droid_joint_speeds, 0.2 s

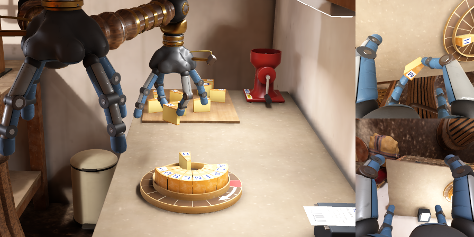R joints 38 107 -84 83 106 -98 -43, 756 -201 310, 0 0 -100, 0 100 0, 195, tips 0 -110 179, 109 0 179, 0 109 179, -109 0 179. L joints -38 87 84 135 -92 -96 67, 450 412 139, -1 0 -100, 96 -27 -1, 55, tips 0 38 179, 116 0 177, 0 -37 179, -116 0 177. Torso joints 269. Base. Camera 1370 -680 573, -60 73 -31, 77 64 1

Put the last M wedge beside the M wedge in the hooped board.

[0.00, 0.02, 0.01, -0.02, 0.02, -0.02, -0.01, 0.00, 0.000, 0.000, 0.000, 0.000, 0.000, 0.000, 0.000, 0.000, 0.000, 0.000, 0.000, 0.000, -0.55, -0.02, -0.06, -0.19, 0.02, -0.05, 1.78, 0.79, 0.000, 0.000, 0.000, 0.000, 0.000, 0.000, 0.000, 0.000, 0.000, 0.000, 0.000, 0.000, -0.018, 0.000, 0.000, 0.00]
